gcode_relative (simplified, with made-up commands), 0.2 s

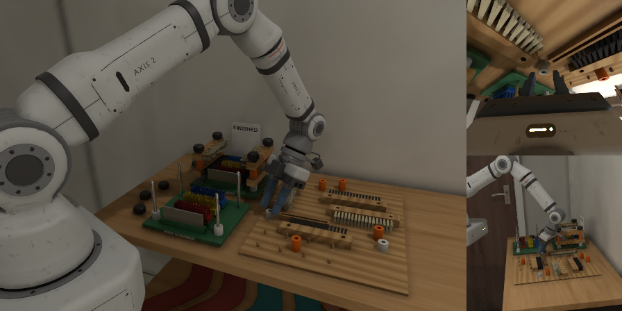R 564 -34 42, -48 12 -87, -25 -97 0, 35. Camera -41 -498 491, 66 65 -38, 69 -72 -2

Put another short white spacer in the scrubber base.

G91 G1 X0.4 Y0.8 Z-10.1
